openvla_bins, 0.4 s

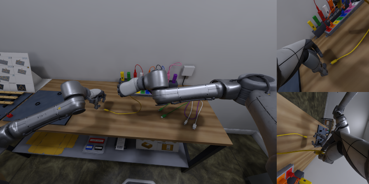R -88 -12 568, -39 -8 92, -87 37 -34, 3, tips 16 37 134, 17 64 135, 7 49 68, -12 47 60. L -240 79 653, 0 74 68, -32 64 -70, 14, tips 16 -29 122, 18 -72 124, 7 -47 80, -11 -43 71. Base. Head 4 42. Camera 555, 0 -74 -67

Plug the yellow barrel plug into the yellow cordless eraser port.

128 128 128 128 128 128 0 128 128 128 128 128 128 128 128 128 128 128 128 138 148 141 126 129 129 22 128 125 128 128 132 127 128 128 128 128 128 128 128 128 128 128 128
